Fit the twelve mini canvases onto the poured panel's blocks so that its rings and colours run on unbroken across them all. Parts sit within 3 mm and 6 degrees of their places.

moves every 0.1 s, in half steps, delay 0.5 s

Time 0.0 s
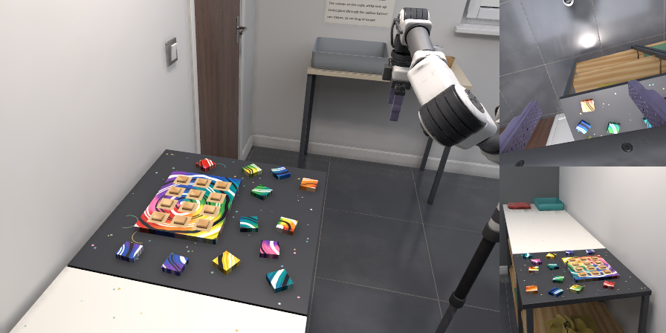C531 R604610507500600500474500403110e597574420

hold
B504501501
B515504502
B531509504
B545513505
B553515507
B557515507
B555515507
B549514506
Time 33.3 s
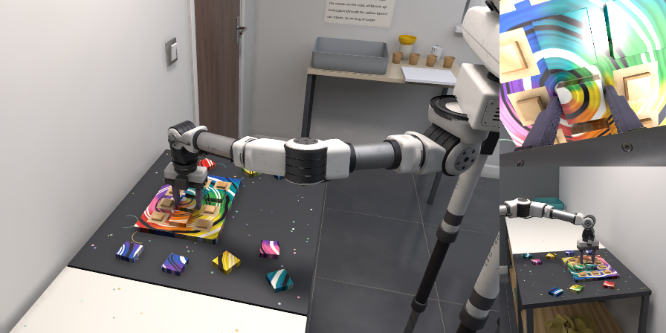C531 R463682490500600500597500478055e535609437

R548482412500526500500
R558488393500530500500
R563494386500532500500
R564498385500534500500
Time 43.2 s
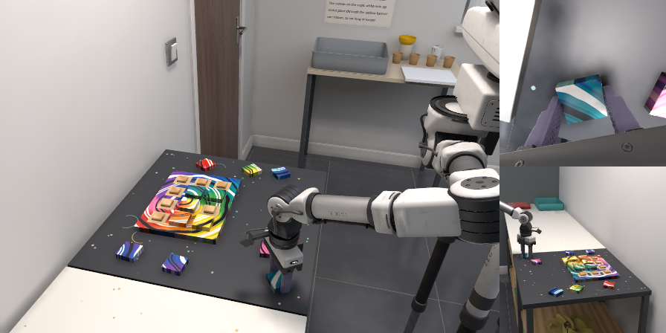C531 R526686423500600500465500594050e596593376

R472446567500544500500
R462460595500560500500
R454476616500572500500
R451488621500578500500
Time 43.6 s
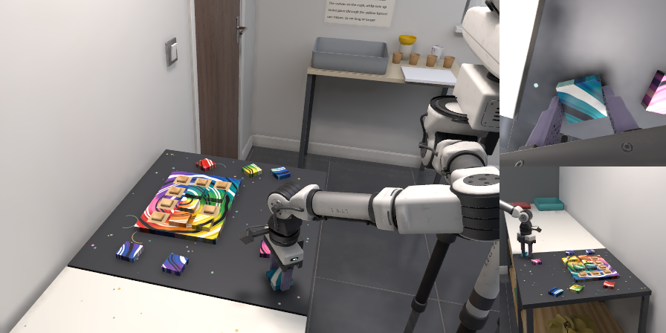C531 R526683423500600500465500594049e596591376

R452496624500580500500
R452500624500578500500
R452500624500578500500
R450500623500580500500
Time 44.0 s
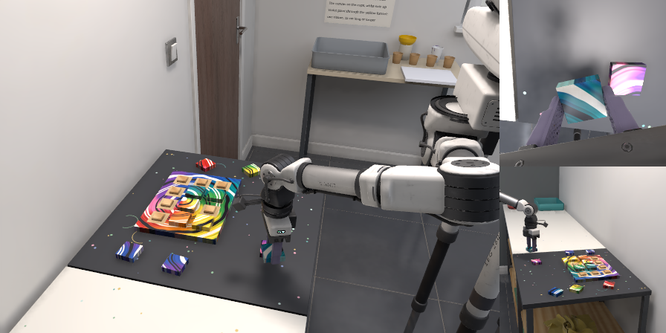C531 R521672436500600500492500600049e588587380

R450500623502580501500
R450500623502578501500
R452500624500578500500
R452502624500580500500
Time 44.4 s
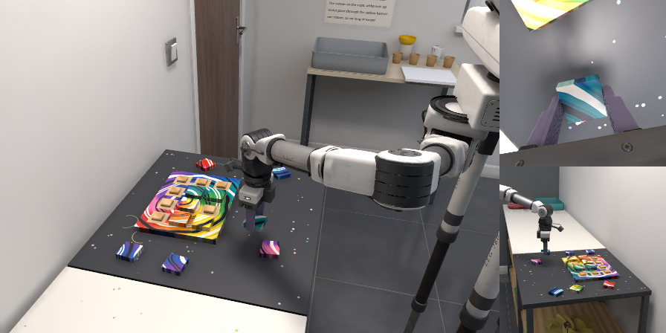C531 R510670462500600500548500588049e566590393

R455506618502576501500
R457510606502568501500
R467516577502552501500
R480520548501532503500
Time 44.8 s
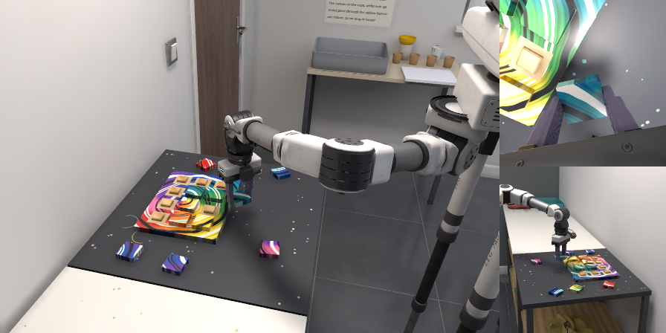C531 R499670487500600500588500547049e548596413

R490520520501514503500
R495514504
R498508499500500500500
hold
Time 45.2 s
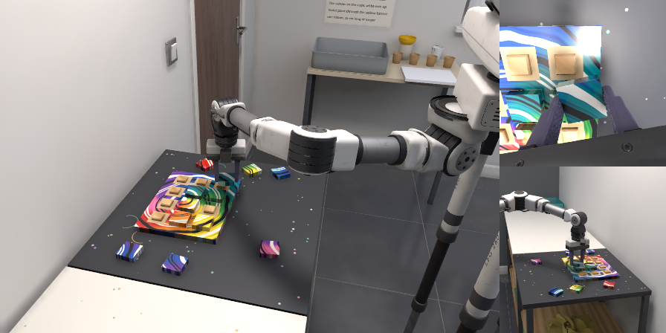C531 R489672512501600500600499494049e536601436

hold
hold
R498510499
R498520499
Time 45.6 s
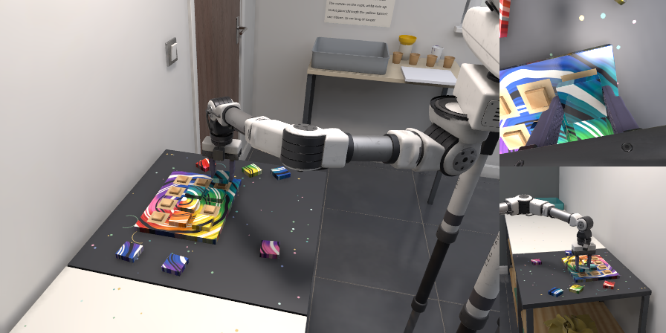C531 R486675519500600500598500479049e534604443

R498522499
R500516500
R500514500
R500512500
R500510500
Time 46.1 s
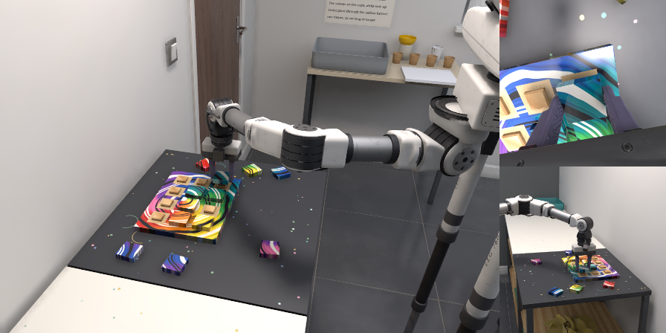C531 R486676519500600500598500479049e534605443

R500506500500500500506
hold
hold
hold
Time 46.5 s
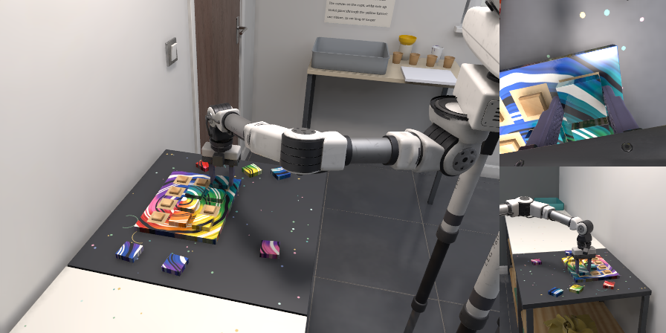C531 R486680519500600500598500479049e534607443

R500498500
R500478500
R502460501
R512458506500496500500
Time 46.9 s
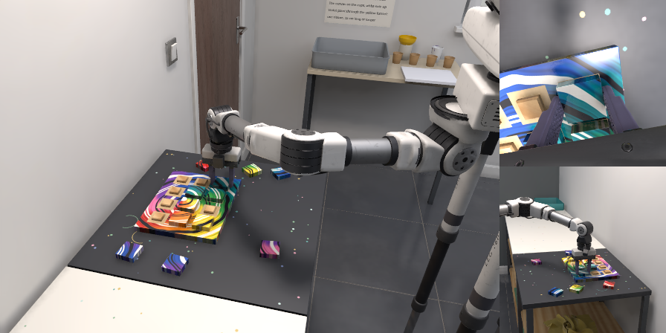C531 R486681519500600500598500479049e534607443

R528466515500488500515
R555476528500476500500
R581482540500468500500
R599490549500462500500
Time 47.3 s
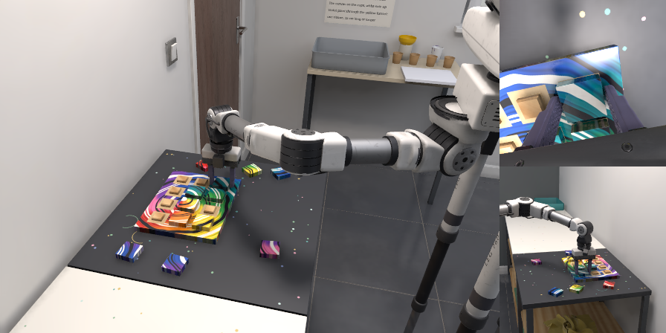C531 R486680519500600500598500479055e534607443

R604494551500458500500
R606498552500456500500
R604500551500456500500e497494528
R600506551500458500500e496498534
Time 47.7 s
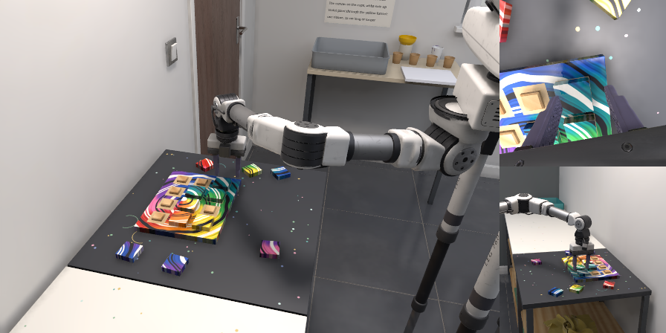C531 R492673522500600500599500488060e535602443

R591512547501462498500
R568516535501472498500
R542520519498482499500
R518518509
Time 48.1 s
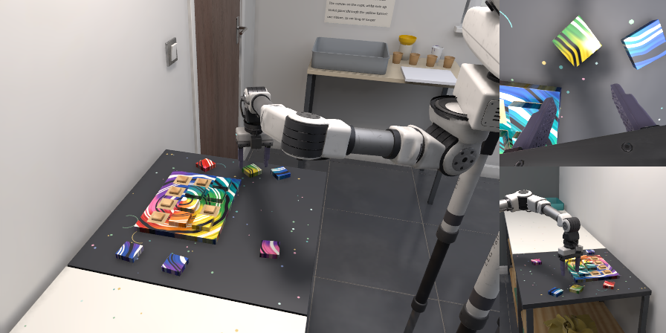C531 R514671532499600500598501517070e535598445

R507514504
R500508500
hold
hold
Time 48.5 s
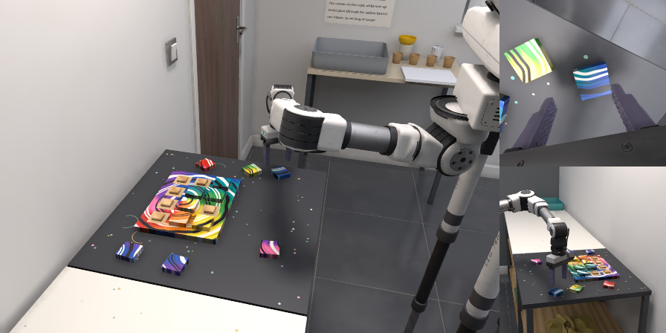C531 R532673542500600500591500542070e534597453

hold
R501514498501502498500
R502530496
R499540497500502500500
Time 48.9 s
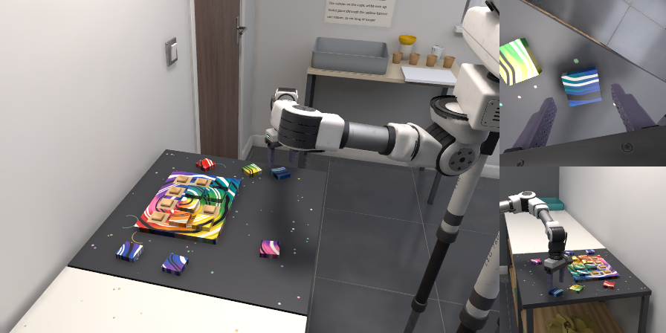C531 R535676543500600499589501546070e534599455

R498540499
R500530500
R500518500500500500478
hold
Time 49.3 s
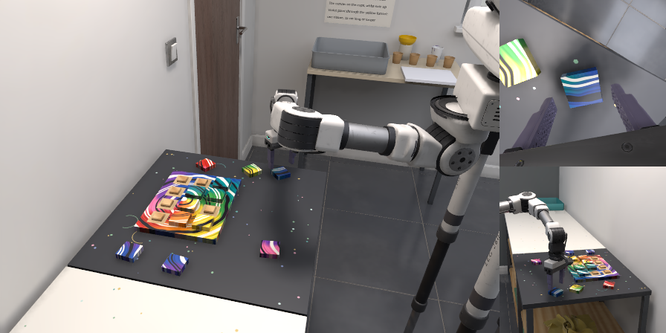C531 R535678543501600500589500545070e534599455

R500502500
hold
hold
hold
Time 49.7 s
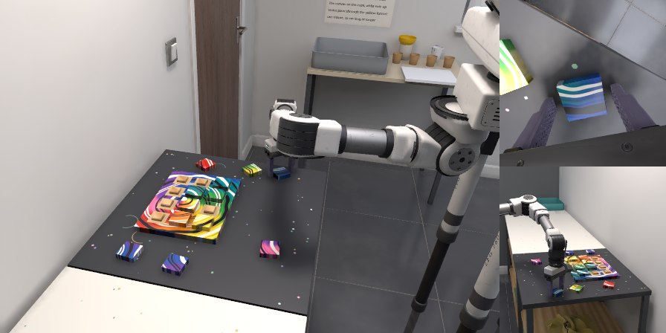C531 R535686543500600500590500544070e533603455

R500496500
R500484500
R498468499500498500500
R488450496500488500500
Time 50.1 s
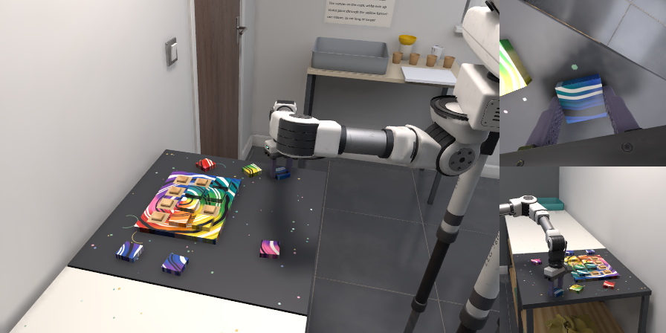C531 R535686543500600500590500544049e533604455

R475440492500472500500
R449444485500444500500
R426460478500420500500
R410476474500404500500
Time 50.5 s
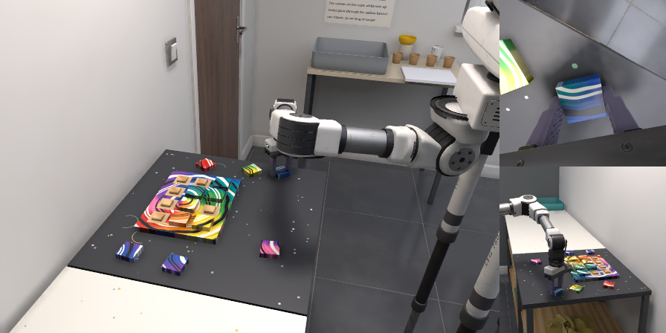C531 R535684543500600500590500544049e533603455

R405488471500398500500
R405496471500394500500
R405500471499394502500
R405500471499394502500
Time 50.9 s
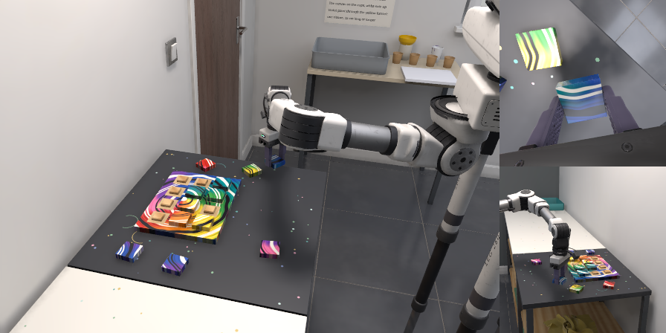C531 R527673540500600500573500569049e534597452

R405500471500394500500
R405500471500394500500
R405502471499396502500
R409506471499400502500
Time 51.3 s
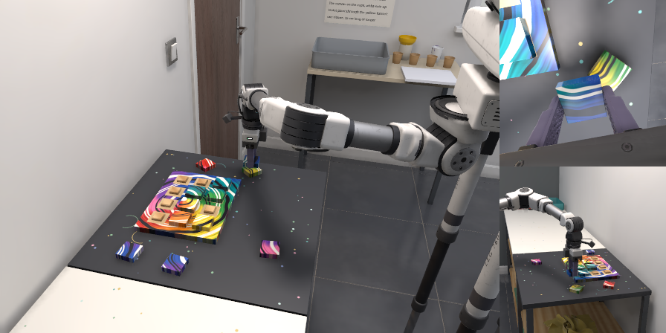C531 R507670534501600500506500600049e535595449

R417512473500408500500
R440518480500432500500
R463522490499458502500
R482520495499480502500
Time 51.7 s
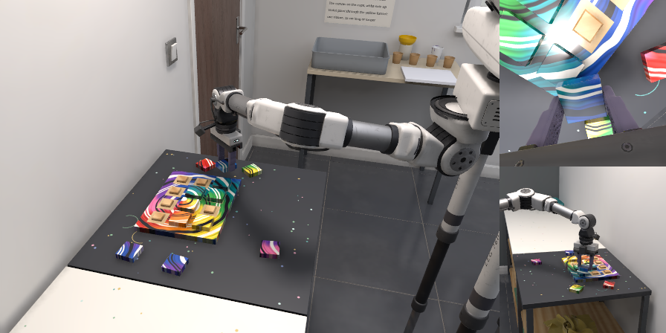C531 R487670528500600500434500575049e534595452

R494514499
R500508500
hold
hold
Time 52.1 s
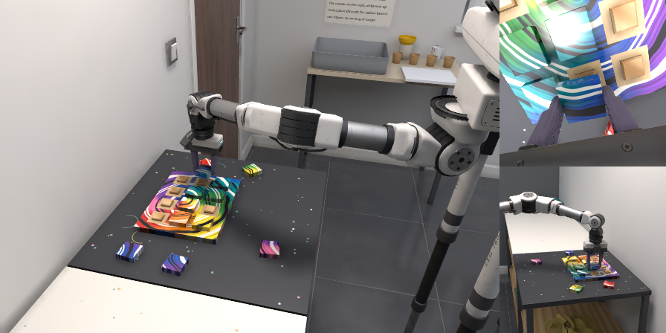C531 R472673523501600500404500526049e533599458

R500500500
R500502500
R498508499
R498516499500502500500
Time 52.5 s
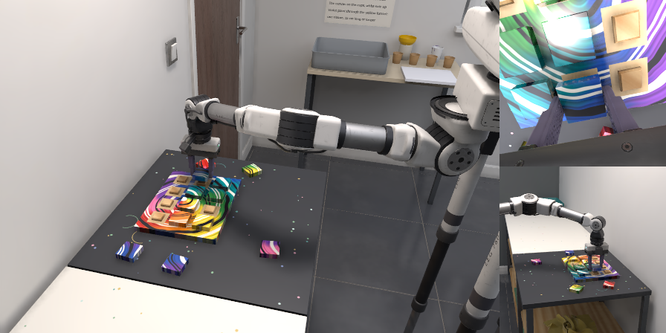C531 R470676522500600500402500521049e533601459

R498520499
R500518500
R500514500
R500512500
R500510500
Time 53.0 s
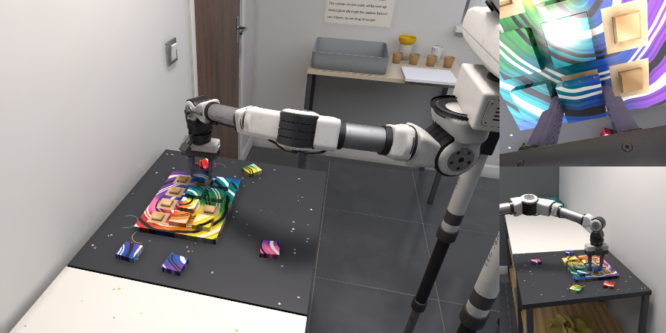C531 R470677522500600500402500521049e533602459

R500510500500500500506
hold
hold
hold
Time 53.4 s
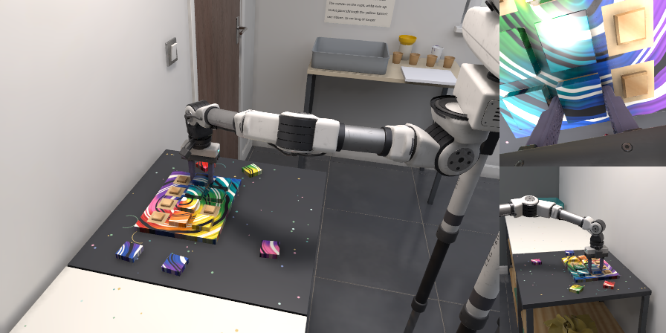C531 R470680522500600500402500522049e533604459

R500496500
R500478500
R502460501
R511458510500508500500
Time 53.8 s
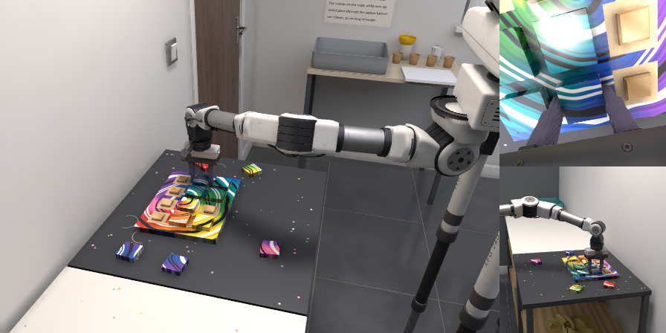C531 R470682522500600500402500522051e533604460

R525468526500518500515
R548478552500534500500
R566484572500546500500
R577490582500554500500
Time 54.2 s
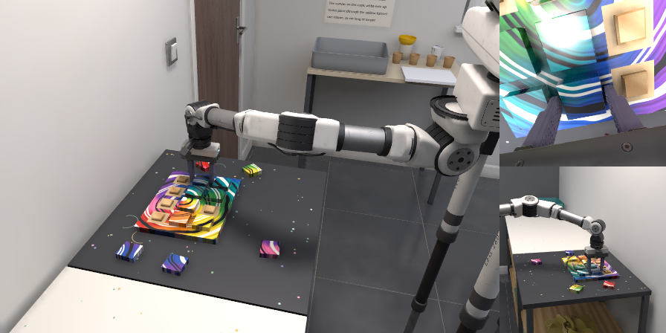C531 R470679522500600500402500522055e533603459

R575498582500552500500
R556506561500540500500
R534508538500524500500
R516504517501512498500
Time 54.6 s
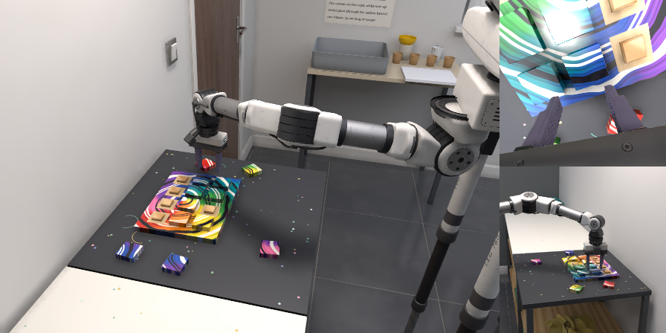C531 R477672530500600500408500539055e533599460

hold
hold
hold
B504499500
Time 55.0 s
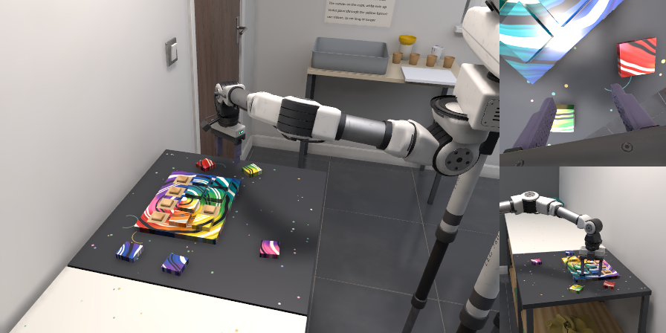C531 R490672544499600500425500567070e534597466

B517497500
B532495500
B544493500
B547493500
B540494500
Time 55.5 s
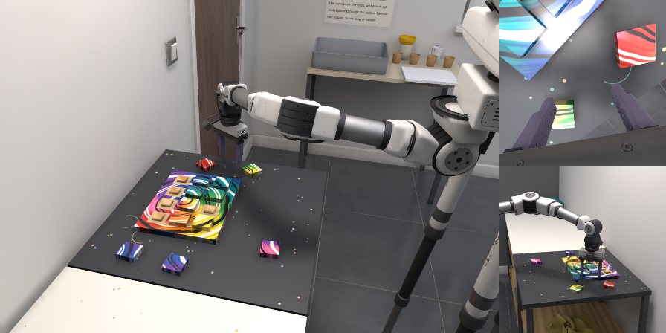C531 R492672546500600500428500569070e534598467

R503498499 B524496500
hold
hold
hold
